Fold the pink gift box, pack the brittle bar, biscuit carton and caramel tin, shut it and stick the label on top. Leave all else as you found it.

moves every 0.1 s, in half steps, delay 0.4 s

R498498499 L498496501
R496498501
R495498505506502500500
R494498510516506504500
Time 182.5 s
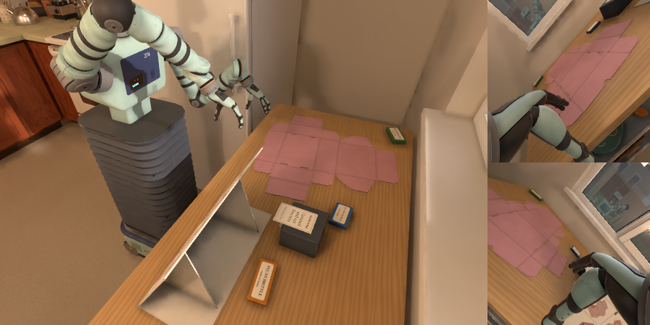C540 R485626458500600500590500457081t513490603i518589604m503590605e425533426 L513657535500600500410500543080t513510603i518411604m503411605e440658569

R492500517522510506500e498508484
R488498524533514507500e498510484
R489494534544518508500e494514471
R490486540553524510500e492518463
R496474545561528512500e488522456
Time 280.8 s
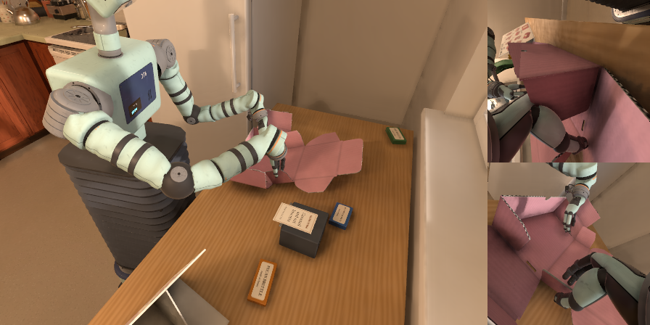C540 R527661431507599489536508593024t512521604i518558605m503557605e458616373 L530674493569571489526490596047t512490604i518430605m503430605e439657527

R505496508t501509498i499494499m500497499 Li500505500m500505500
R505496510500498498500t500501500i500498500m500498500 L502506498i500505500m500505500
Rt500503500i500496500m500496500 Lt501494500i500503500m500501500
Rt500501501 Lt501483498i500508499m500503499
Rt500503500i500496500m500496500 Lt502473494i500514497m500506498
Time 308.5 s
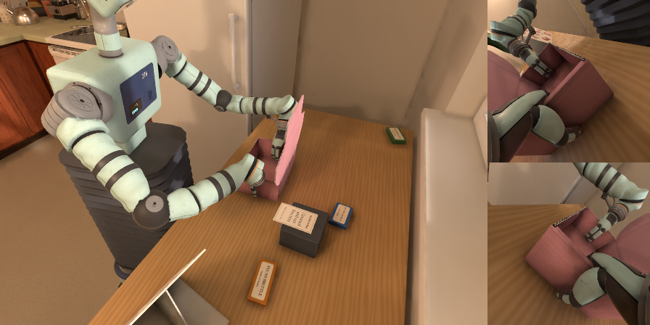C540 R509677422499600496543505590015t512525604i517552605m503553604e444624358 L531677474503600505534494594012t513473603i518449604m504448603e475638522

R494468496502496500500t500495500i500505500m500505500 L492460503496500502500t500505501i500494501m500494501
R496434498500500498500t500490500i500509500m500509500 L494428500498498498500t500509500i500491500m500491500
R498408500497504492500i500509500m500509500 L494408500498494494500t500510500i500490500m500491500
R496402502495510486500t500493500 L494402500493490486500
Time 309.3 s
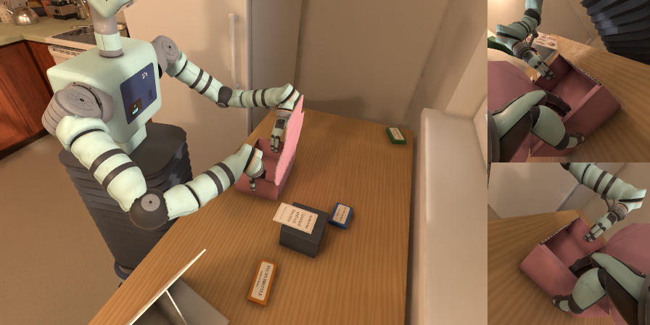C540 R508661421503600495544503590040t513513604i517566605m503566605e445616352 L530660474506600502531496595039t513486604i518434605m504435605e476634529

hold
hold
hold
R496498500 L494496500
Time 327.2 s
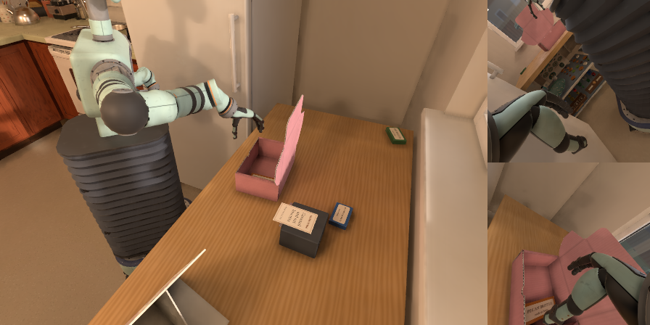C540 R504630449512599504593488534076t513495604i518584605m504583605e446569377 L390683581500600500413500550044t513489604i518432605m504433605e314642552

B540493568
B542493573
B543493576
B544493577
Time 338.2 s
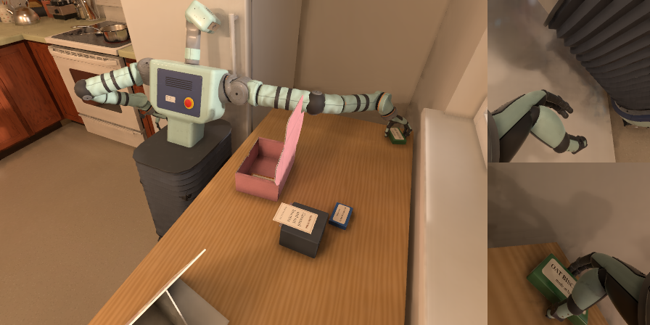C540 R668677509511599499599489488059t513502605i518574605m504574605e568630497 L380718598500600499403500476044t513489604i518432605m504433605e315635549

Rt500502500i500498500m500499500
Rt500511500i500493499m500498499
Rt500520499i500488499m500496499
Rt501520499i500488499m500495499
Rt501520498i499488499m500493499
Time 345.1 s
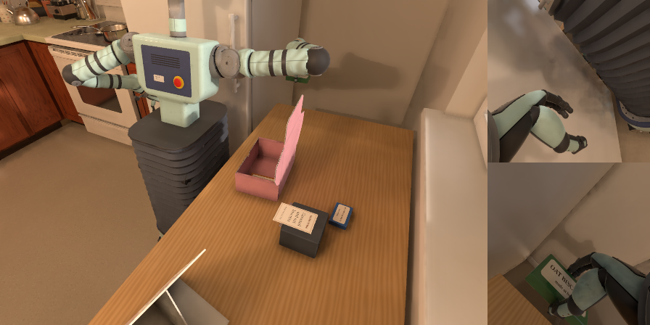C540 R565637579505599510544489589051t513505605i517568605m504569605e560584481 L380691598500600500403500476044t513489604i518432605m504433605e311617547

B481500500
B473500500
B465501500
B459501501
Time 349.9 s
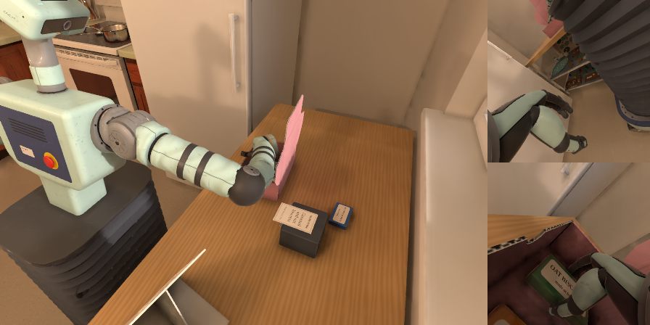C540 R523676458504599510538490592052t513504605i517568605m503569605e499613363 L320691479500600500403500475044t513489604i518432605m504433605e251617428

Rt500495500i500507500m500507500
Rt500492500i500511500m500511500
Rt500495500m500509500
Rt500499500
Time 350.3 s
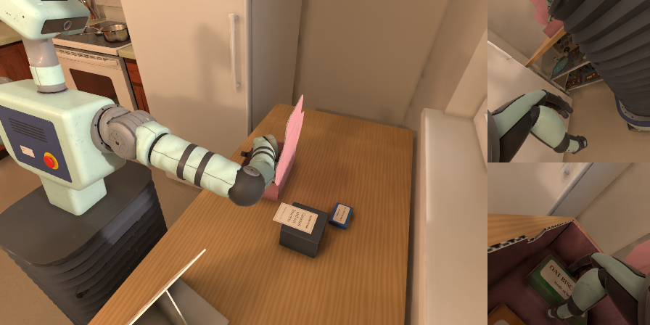C540 R523676458504599510538490592056t513502605i518571605m504571605e499613363 L320691479500600500403500475044t513489604i518432605m504433605e251617428

hold
hold
hold
hold
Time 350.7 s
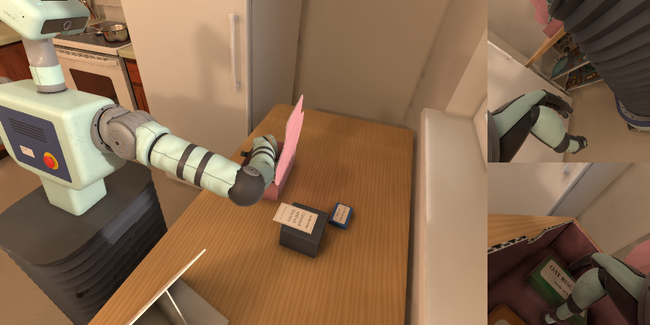C540 R523676458504599510538490592072t513497605i518581605m504581605e499613363 L320691479500600500403500475044t513489604i518432605m504433605e251617428

R500498498
hold
R500496498
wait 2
R500470500t500499500i500502500m500502500
R500444500
R498436498t500499500i500501500e507450495
R498430498e505446495
R493410495500506502500
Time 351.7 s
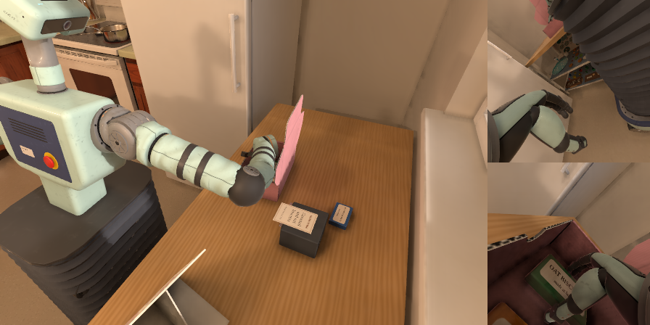C540 R524673458504599510538489592073t513497605i518582605m504582605e500610363 L320691479500600500403499475044t513489604i518432605m504433605e251617428

R489390491498514502500
R474384485495526505500e490428487
R463384479493538505500e487462482
R462384475493544505500
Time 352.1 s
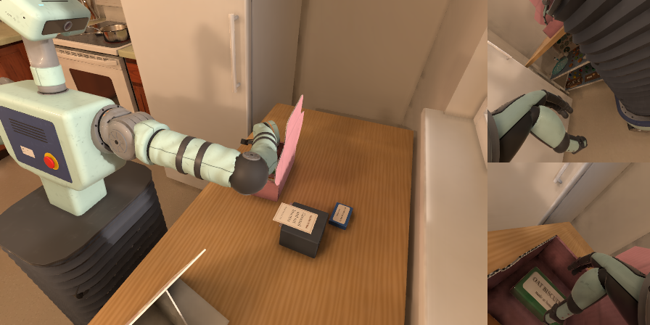C540 R523657457504599510540489591075t513496605i518583605m504583605e501596362 L320691479499600500403499475044t513489604i518432605m504433605e251617428

R466386472491546505500
R477388465493546505500
R489392453495546505500
R506398441496548503500
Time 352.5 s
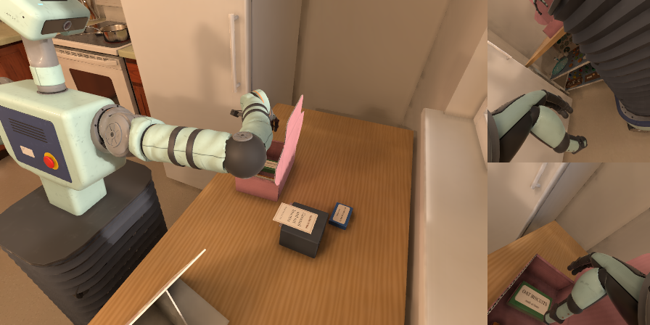C540 R517632453503600505562495578075t513496605i518583605m504583605e498586358 L320691479500600500403500475044t513489604i518432605m504433605e251617428

R519402431496548501500
R530408427498546500500
R540418428498546500500
R565446430498546500500
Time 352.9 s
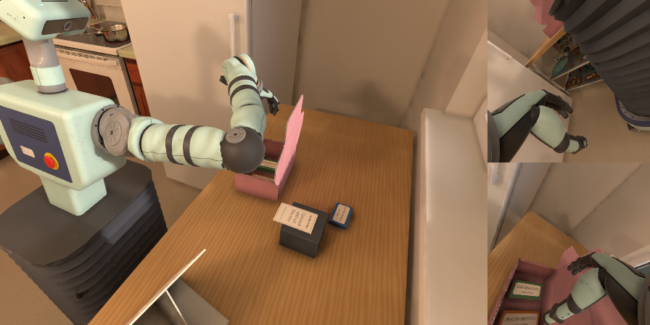C540 R514609443500600501585499552075t513496605i518583605m504583605e497582357 L320691479500600500403500475044t513489604i518432605m504433605e251617428

R590474433498544498500
R598494434498542498500
R596510436498540500500
R583544444498538498500
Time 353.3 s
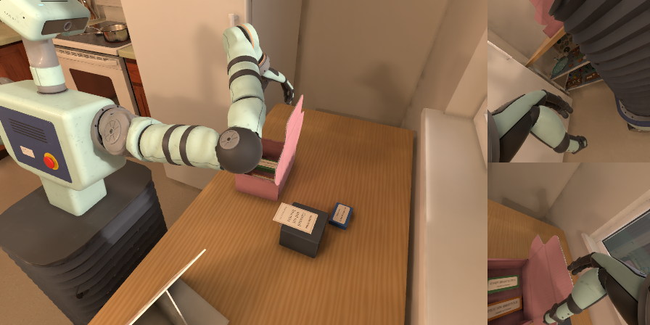C540 R524592428500600501598500520075t513496605i518583605m504583605e496581355 L320691479500600500403500475044t513489604i518432605m504433605e251617428

R570576454498538498500
R565590459500538498500
R563594459500536498500
R563596459500536498500
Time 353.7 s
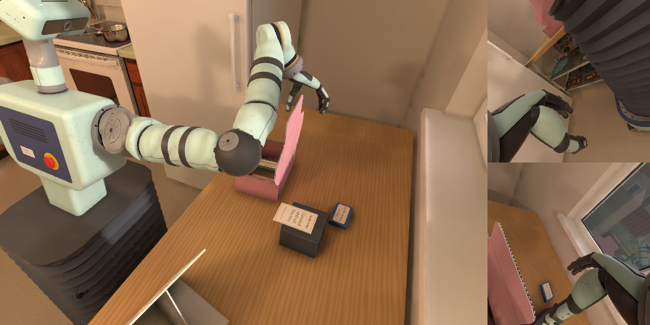C540 R544596415499600500600501490075t513496605i518583605m504583605e496582354 L320691479500600500403500475044t513489604i518432605m504433605e251617428

R563596459500534498500
R557600462502528498500
R550604465503520495500
R540606468505510493500
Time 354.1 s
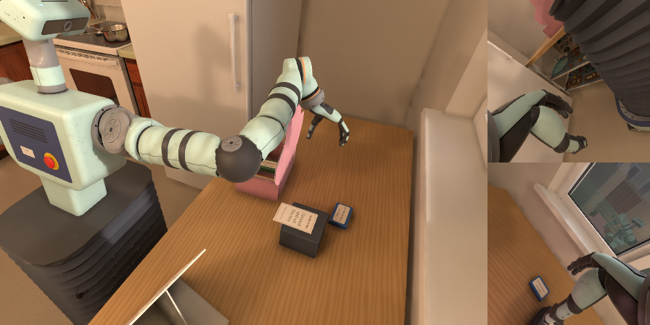C540 R559617407499600500593501463075t513496605i518583605m504583605e496584354 L320691479500600500403500475044t513489604i518432605m504433605e251617428

R534610471507502495500
R532612471507500495500
R531602474505500493500e511556509
R520564485e502552498
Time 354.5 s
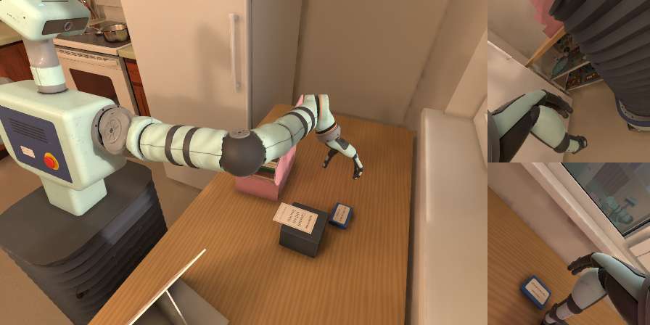C540 R570640400501600502586500450075t513496605i518583605m504583605e498584358 L320691479500600500403499475044t513489604i518432605m504433605e251617428

Re502520502
R498502498502500500500
hold
hold
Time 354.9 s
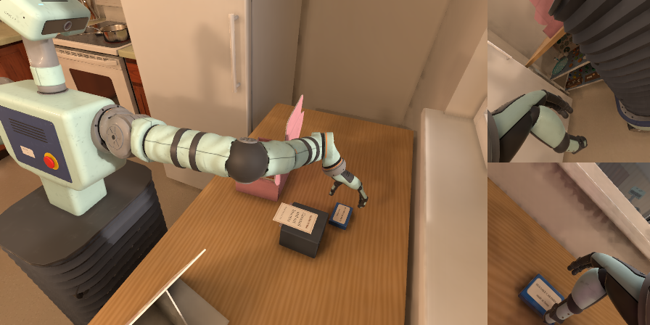C540 R577661396503600505586500450075t513496605i518583605m504583605e500593360 L320691479499600500403499475044t513489604i518432605m504433605e251617428

R494534497
R491568493500502500500t500502500i500497500m500497500
R495568497i500498500m500499500
R498552498t500509501i500494501m500497500
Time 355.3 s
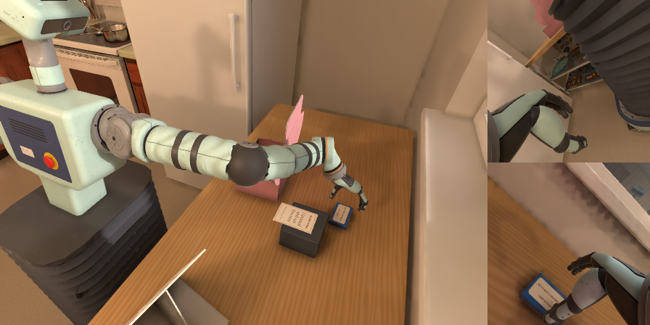C540 R577661396503600506586500450075t513496605i518583605m504583605e500593360 L320691479500600500403500475044t513489604i518432605m504433605e251617428

R496528501t499500500i500499500m500499500
Rt500507501i500495501m500497500
Rt500497499i500502499m500499500
Rt500503500i500499500m500498500
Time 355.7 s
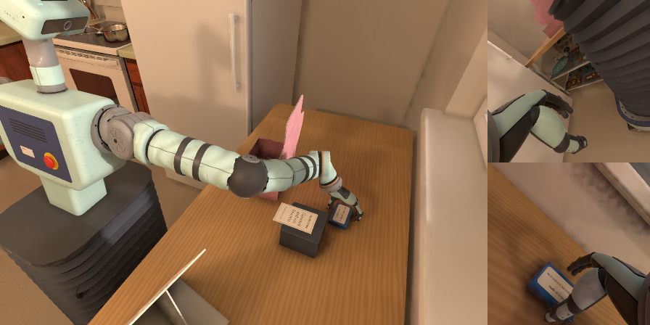C540 R576676395503600506586500449070t513499605i518580606m504582605e500604361 L320691479499600500403499475044t513489604i518432605m504433605e251617428

Rt500497499i500501499m500498500
Rt500502500i500496500m500495500
Ri500496500m500495500
Rt500503500i500495500m500495500
Ri500496500m500495500
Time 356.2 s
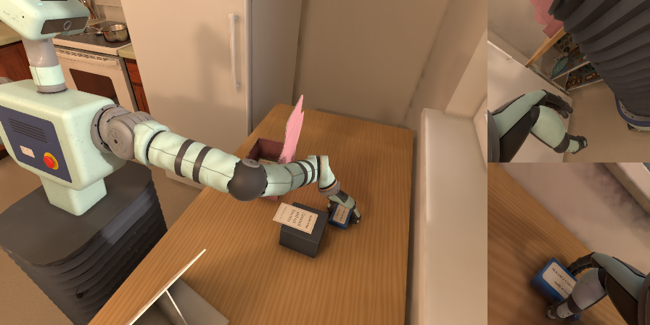C540 R575677395503600506586500449064t513502605i518578606m504579605e499605361 L320691479500600500403500475044t513489604i518432605m504433605e251617428

Rt500502500i500496500m500495500
Rt500502500i500495500m500495500
Rt500503500i500495500m500495500
Rt500498500i500495500m499500500
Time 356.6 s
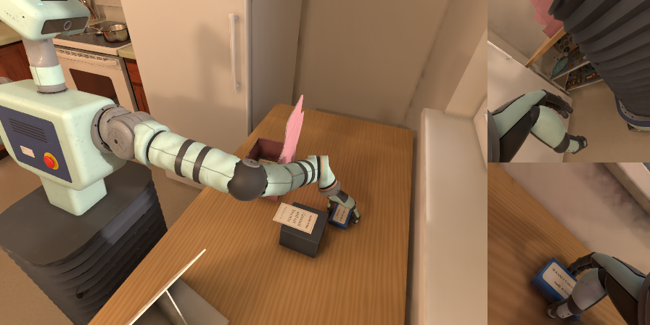C540 R576677395503600506586500449057t513504605i517573605m504573605e499605361 L320691479500600500403499475044t513489604i518432605m504433605e251617428

Rt500504500i500498500m500499500
Rt500513499i500494499m500497499
Rt501521499i500490499m500494499
Ri500489499m500494499
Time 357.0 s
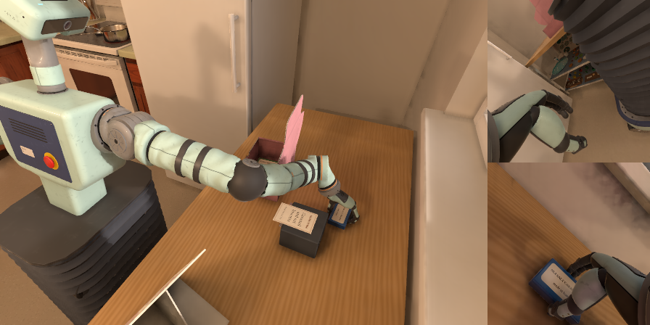C540 R576677395503600506586500449053t513504605i517569605m504569606e499605361 L320691479499600500403499475044t513489604i518432605m504433605e251617428

Rt501520498i500486498m500491498
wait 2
R498478500m500492499
R498462500
R498456498
R498450498
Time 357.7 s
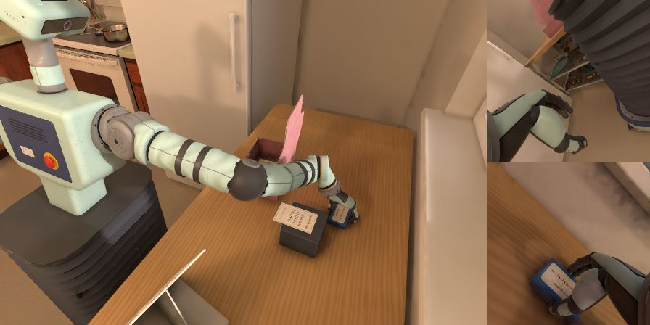C540 R576677395503600506586500449050t513506605i518568605m503569605e499605361 L320691479499600500403499475044t513489604i518432605m504433605e251617428

R494420501500498500500
R489392508498496500500e493410495
R478384517494490503500e488430489
R469384526495486505500e485468478
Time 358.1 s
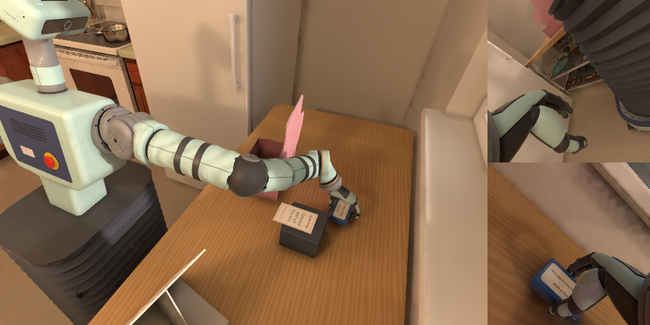C540 R576670395503600506586500449050t513506605i518568605m503568605e500598359 L320691479499600500403499475044t513489604i518432605m504433605e251617428

R465382527494486503500
R465384525494486503500
R459390528494482503500
R452394533496478503500
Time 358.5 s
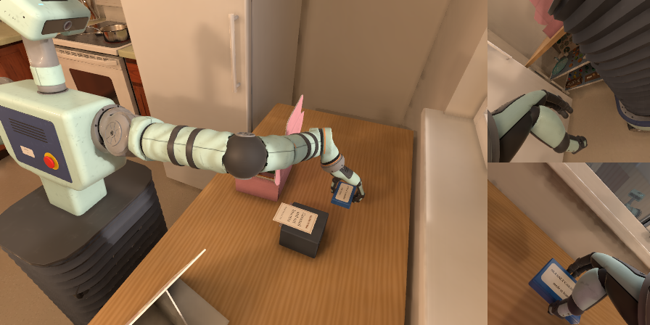C540 R572648397502600504589500454050t513506605i518568605m503568605e497584356 L320691479500600500403499475044t513489604i518432605m504433605e251617428

R446396536498476502500
R442398536498476502500
R441398539498474500500
R439400541500474500500
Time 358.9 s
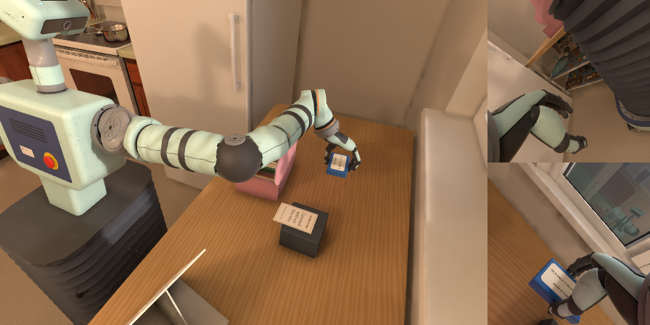C540 R564623404501600501594499466050t513506605i518568605m503568605e495584352 L320691479499600500403499475044t513489604i518432605m504433605e251617428

R435410543500472502500
R430424548498468502500
R419452556500462500500
R408478565500458500500
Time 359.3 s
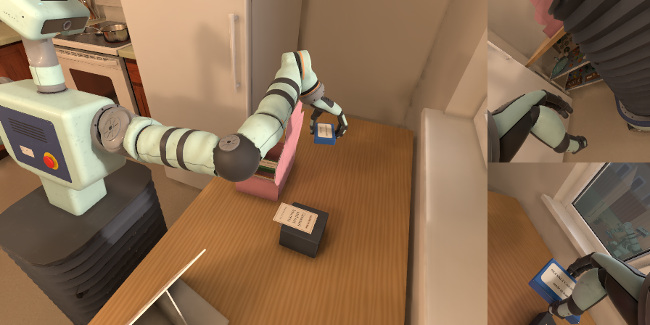C540 R552602412501600500599499485050t513506605i518568605m503568605e495581353 L320691479499600500403499475044t513489604i518432605m504433605e251617428

R404490568500456502500
R408500565500456502500
R429540552500452502500
R449582541500450502500
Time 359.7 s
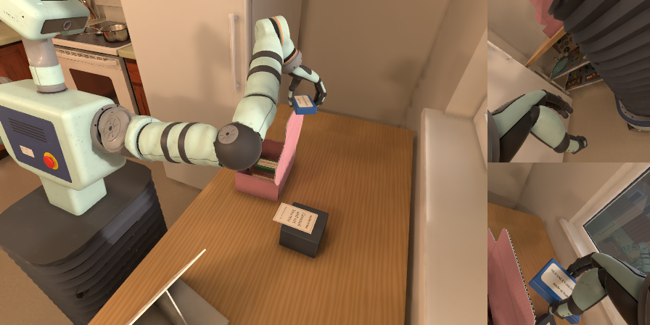C540 R535589424501600500599499511050t513506605i518568605m503568605e496578356 L320691479499600500403499475044t513489604i518432605m504433605e251617428

R460600534501448504500
R464604531503448504500
R473606522505452503500e492552473
R485606508505454503500e488560471
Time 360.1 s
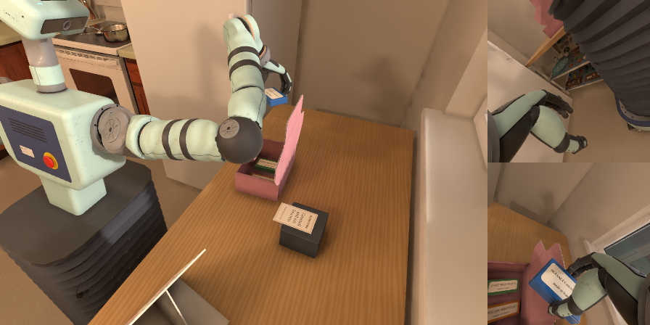C540 R517595437501600499589499545050t513506605i518568605m503568605e497580357 L320691479500600500403500475044t513489604i518432605m504433605e251617428

R499608492505458505500e481570462
R511612478505464507500e473584463
R518614473505466507500
R517604477507468505500
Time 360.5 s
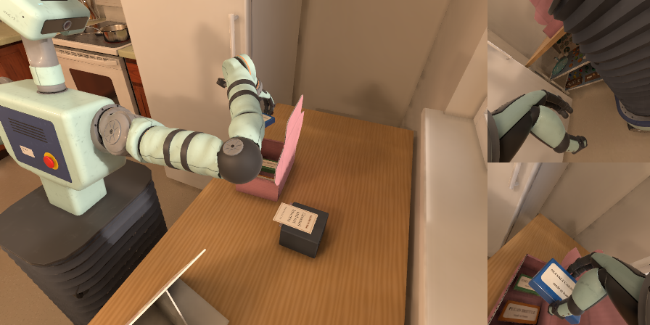C540 R511619443500600500567500575050t513506605i518568605m503568605e495591352 L320691479500600500403499475044t513489604i518432605m504433605e251617428

R508562485505480503500
R501518494
hold
hold
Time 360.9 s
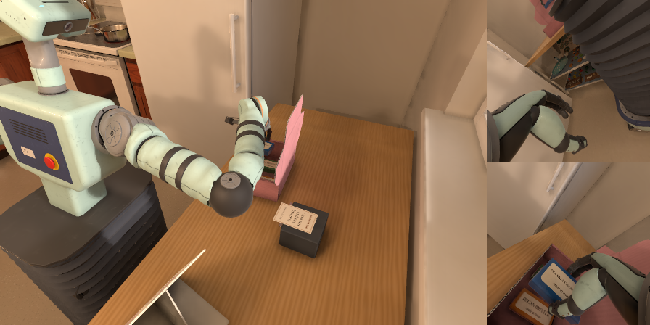C540 R513645439495600502543501590050t513506605i518568605m503568605e490608345 L320691479499600500403499475044t513489604i518432605m504433605e251617428

R498532500t502520498
R500570498
R500582498
R498578498e481554507
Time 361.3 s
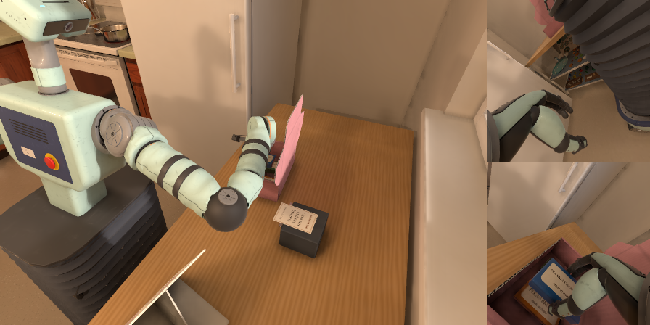C540 R514650438494600503538500593050t513506605i518568605m503568605e489610345 L320691479500600500403500475044t513489604i518432605m504433605e251617428

R498558498
R498534498t501515499i499491499m500494499
R498516498t500505500i500497500m500498500
Rt500499500i500501500m500501500
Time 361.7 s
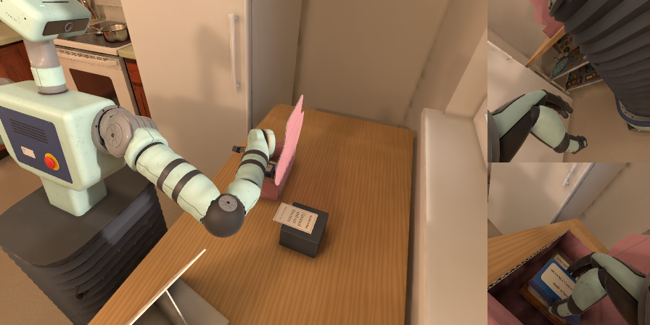C540 R514665438493600503538500593050t514506605i518568605m503568605e486620345 L320691479500600500403499475044t513489604i518432605m504433605e251617428

Rt500499500
Rt500499500i500502500m500502500
Rt500498500i500502500m500503500
Rt500495500i500507500m500507500
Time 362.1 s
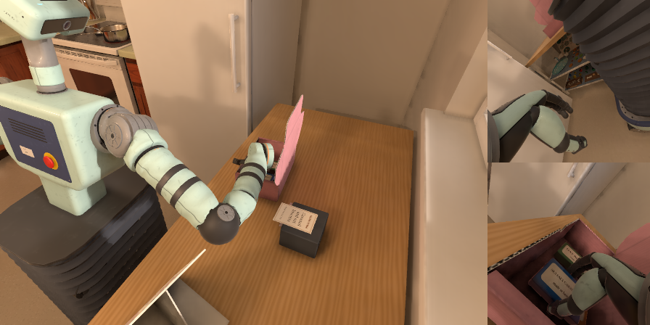C540 R514673438493600503538500593051t514505605i518568605m503568606e484624346 L320691479500600500403500475044t513489604i518432605m504433605e251617428

Rt499492500i500510500m500510500
Rt499495500i500509500
Rt499499500
Rt500502500
hold
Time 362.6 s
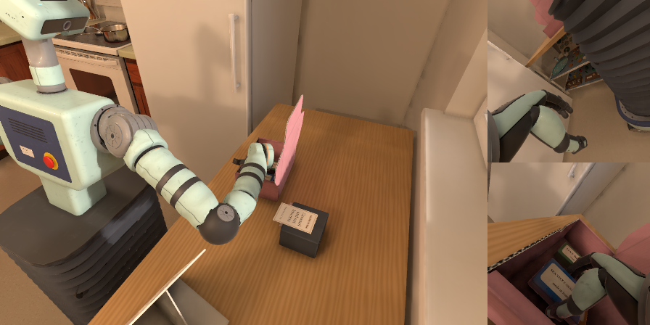C540 R514673438494600503538500593065t513498605i518576605m503576606e484624346 L320691479500600500403500475044t513489604i518432605m504433605e251617428

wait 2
R500460500 L543486516502498498500t500505500i500495500m500494500
R500424500 L585472533504496497500t500511500i500489500m500489500e525574537
R498416500 L598468537504494497500t500511500i500489500m500488500e537588549
R495418505500496500500t500501500i500499500 L598466537502494498500t500508500e543588561
R470436530506480497500t500504501i500497501m500499500 L594460539503494495500
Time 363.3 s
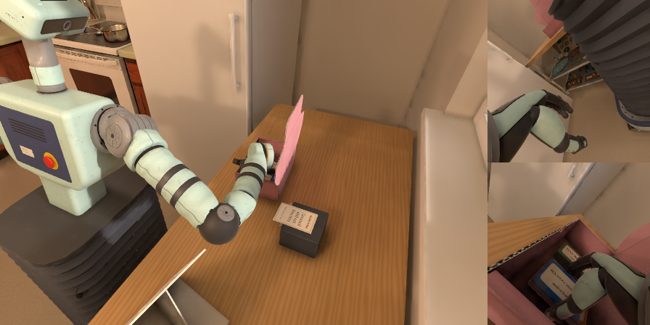C540 R514672438493600503538500593070t513498605i518581605m503580606e485621345 L321691479500600500403500475044t513489604i518432605m504433605e252620430

R449458554512466496500t500501500i500499500 L586456538505494495500i500499500
R456476547510470497500t500504501i500497501m500498500 L558464528503494495500
R470484530506480499500t500510501i500493501m500496500 L533470522503494495500e549552503
R476486519506484499500t500517500i500489500m500494499 L523474517504496497500e613606430
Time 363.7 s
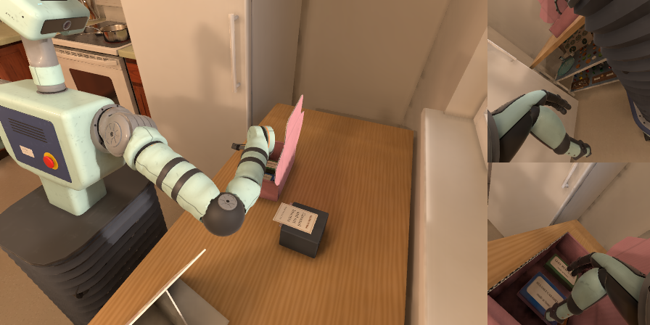C540 R513654439494600503535499594069t513499605i518580605m503580606e489612346 L343684488501600502404502471067t512500604i518421606m504420605e261639443

R480488517506486497500m500496500 L513482508e630600417
R480490517506486499500t500490498i500507499m500504500 L506492501e575548459
R478488519504486499500 L502496502500500500500
R480488519504488499500
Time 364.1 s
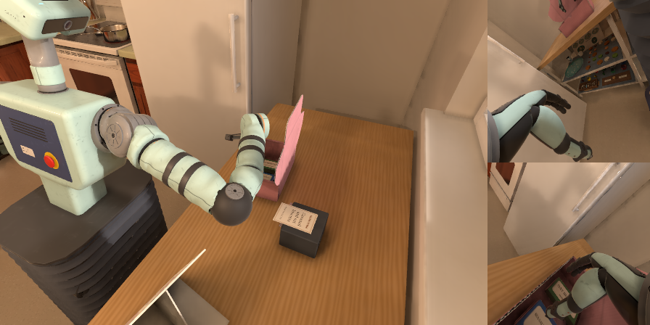C540 R504649448495600508515493599058t513505606i518575607m503577605e492612350 L355677495503600506406505467068t512501604i518420606m504420605e277655444

R488492512
L496498499
hold
hold
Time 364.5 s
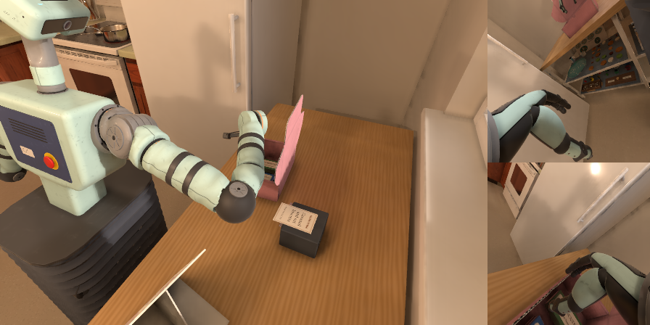C540 R500648452495599511505489599064t513502605i518578606m503579605e494612353 L357675496504600506406506467068t512501604i518420606m504420605e287661439

R498496498 E504500
E523500
E552500
E578499
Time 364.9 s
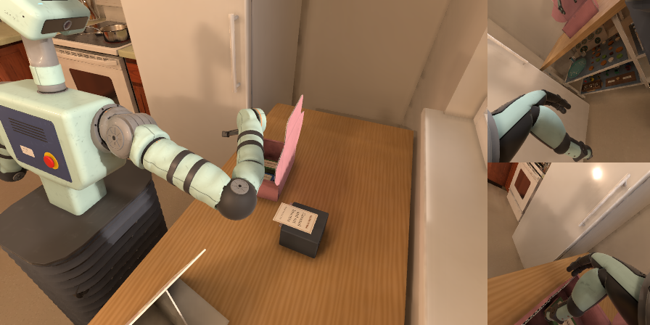C540 R499647453495599512503488599068t513499604i518579606m503580605e494612353 L357675496504600506406506467068t512501604i518420606m504420605e287661439

E587499
E574499
E546499
hold
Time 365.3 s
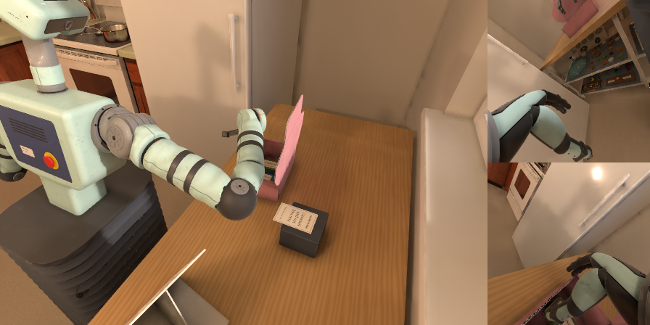C540 R499647453495599512503488599068t513499604i518579606m503580605e494612353 L357675496504600506406506467068t512501604i518420606m504420605e287661439

hold
hold
hold
hold
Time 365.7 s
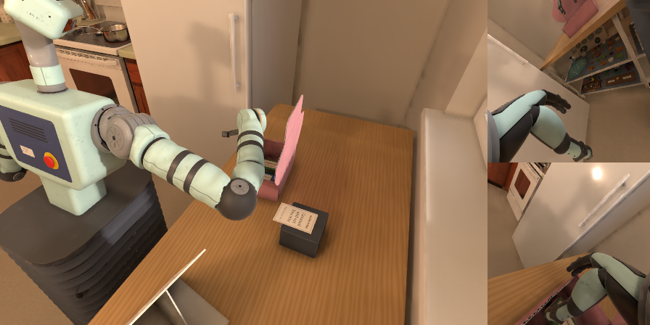C540 R499647453495599512503488599068t513499604i518579606m503580605e494612353 L357675496504600506406506467068t512501604i518420606m504420605e287661439

hold
R470484530505480497500e513508525 L520494536503500499500
R442470559512460495500 L544492574
R434466571514456494500 L552490589503500499500e550516602
R433466573514454494500 L552488589504500499500e555512593
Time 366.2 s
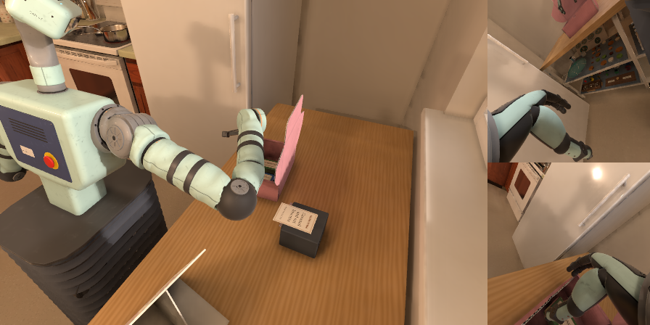C540 R499647453495599512503488599068t513499604i518579606m503580605e494612353 L357675496504600506406506467068t512501604i518420606m504420605e287661439

R432464569516454495500 L553482577504502499500e555502584
R433462567516454497500 L556470562507502498500e552494575
R433464567516454497500 L560448536509504497500e549492570
R432466569516454495500 L564430510509508497500e550488568
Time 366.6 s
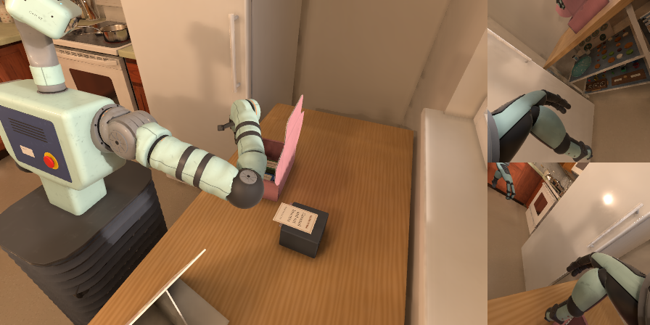C540 R486641468494598519471480594069t513499604i518579606m503580605e500614367 L367674514504600508406507467068t512501604i518420606m504420605e297664460

R432466571516454495500 L567422500508510496500e554482567
R432464571516454497500 L568420498508510496500e559474567
R432464571516454497500 L566420497509510497500e561470565
R432466569516454495500 L561426498508508496500e559468558
